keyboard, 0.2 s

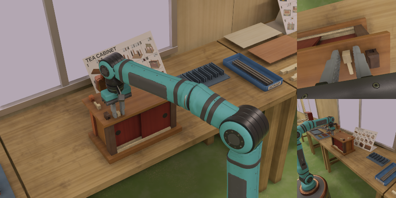R -172 1009 1276, 0 100 0, -85 0 -53, 25. Base. Camera 2042, -3 59 80, 100 5 0

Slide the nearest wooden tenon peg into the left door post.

> x25
